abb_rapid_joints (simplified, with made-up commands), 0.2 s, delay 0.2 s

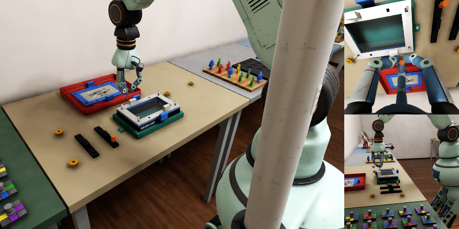R joints -7 27 102 0 44 -45, 479 64 122, 0 1 -100, 62 79 1, 7, tips 0 -11 146, 11 6 146, -11 6 146. Torso joints 268. Base. Camera -133 478 509, 57 -61 -55, -69 -72 8
MoveAbsJ [-7.0,26.8,101.5,-0.3,43.6,-44.6], v10, fine, tool0;
g_MoveTo 7.4;
Set_thumb [0.0,-10.9,145.7];
Set_index [10.6,5.7,145.6];
Set_middle [-10.7,6.0,145.8];
Set_torso [267.9];
Set_base [0.0,0.0,0.0];

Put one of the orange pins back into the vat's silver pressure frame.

MoveAbsJ [2.9,27.7,102.2,1.2,41.6,-55.5], v300, fine, tool0;
g_MoveTo 9.7;
Set_thumb [0.0,7.9,134.4];
Set_index [-13.2,-7.2,127.8];
Set_middle [13.4,-7.9,127.8];
